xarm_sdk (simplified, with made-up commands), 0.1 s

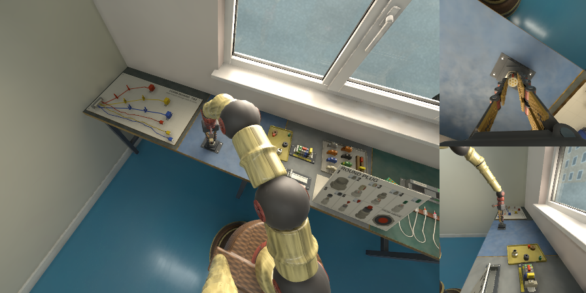R 526 501 85, 0 0 -100, -54 84 0, 23. Camera 37 226 1050, 42 19 -89, 41 -91 0
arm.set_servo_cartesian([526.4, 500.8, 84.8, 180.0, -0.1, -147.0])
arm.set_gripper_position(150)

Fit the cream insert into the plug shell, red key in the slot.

arm.set_servo_cartesian([526.1, 500.3, 84.5, 180.0, -0.2, -147.0])
arm.set_gripper_position(241)
